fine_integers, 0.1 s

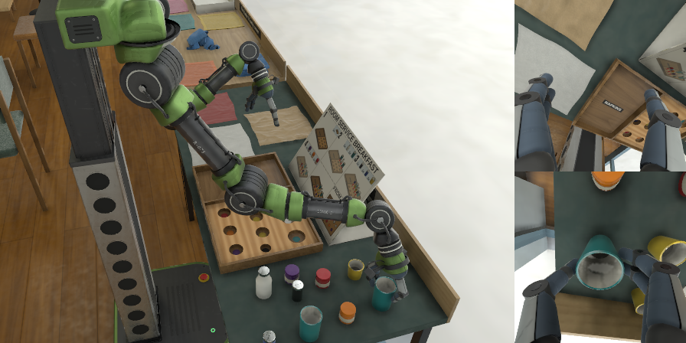R 614 -503 67, 1 0 -100, -35 94 0, 52, tips 0 -36 146, 12 34 146, -12 33 146. L 448 252 192, 0 0 -100, 50 -87 0, 126, tips 0 75 145, 12 -74 147, -12 -74 147. Base. Camera 101 -1199 1135, 17 76 -63, 97 -22 -1
61384,-50307,6741,-5651,30854,-28,5214,0,-3596,14552,1152,3392,14643,-1151,3264,14647,44773,25160,19212,-30347,-8097,30,12610,0,7519,14543,1152,-7409,14653,-1151,-7409,14653,0,0,0

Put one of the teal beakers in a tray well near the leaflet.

61386,-50322,6729,-5651,30855,-29,3488,0,-2378,14350,1151,2635,14544,-1152,2662,14549,44783,25157,19209,-30345,-8097,15,12610,0,7520,14542,1151,-7410,14652,-1151,-7410,14652,-18,4,-1
